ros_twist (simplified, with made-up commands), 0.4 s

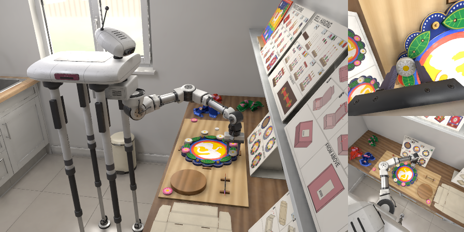R 816 27 59, 0 0 -100, -100 -6 0, 48. Base. Camera 774 -1497 1005, -18 89 -43, 98 19 -2

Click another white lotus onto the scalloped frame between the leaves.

twist: {linear: {x: 0.000, y: 0.001, z: -0.031}, angular: {x: -0.02, y: -0.01, z: 0.00}}
gripper: {position: 0.039}
cmd_vel: {linear: {x: 0.000, y: 0.000}, angular: {z: 0.000}}
